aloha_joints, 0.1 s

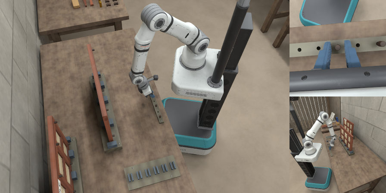R joints -38 41 129 10 35 4, 282 205 39, -39 -18 -91, -42 91 0, 24. Torso joints 551. Base. Camera 177 1111 1334, 9 -56 -82, -99 -16 0
[-0.672, 0.715, 2.248, 0.176, 0.614, 0.073, 0.22, 0.551, 0.000, 0.000, 0.000]

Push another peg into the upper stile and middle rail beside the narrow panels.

[-0.672, 0.716, 2.247, 0.176, 0.615, 0.073, 0.00, 0.551, 0.000, 0.000, 0.000]
